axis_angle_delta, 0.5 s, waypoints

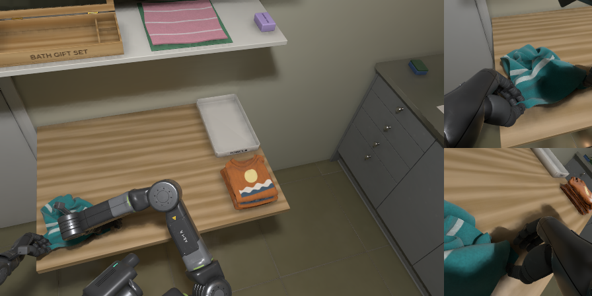R 559 -102 25, 5 -1 -100, 14 -99 2, 36, tips 15 21 124, 21 72 125, 4 72 125, -12 73 122, -28 75 109. L 599 93 42, -17 -52 -84, -95 31 0, 0, tips 16 -44 122, 20 -58 125, 4 -56 123, -13 -53 121, -28 -55 110. Base. Camera -99 56 1244, 43 -47 -77, -66 -75 9

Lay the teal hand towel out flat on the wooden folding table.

right position: 0.2 0.2 -1.2; rotation: 0.20 -0.23 0.95 0.5; gripper: 3.6; thumb: 0.0 0.0 0.0; index: 0.0 0.1 0.0; middle: 0.0 0.0 0.0; ring: 0.0 0.0 0.0; little: 0.0 0.0 0.0
left position: 0.0 -0.1 0.0; thumb: 0.3 -2.2 -1.1; index: 0.0 1.7 -0.7; middle: 0.1 0.3 -0.2; ring: 0.0 0.0 0.0; little: 0.0 0.0 0.0
base: 0.0 0.0 0.0
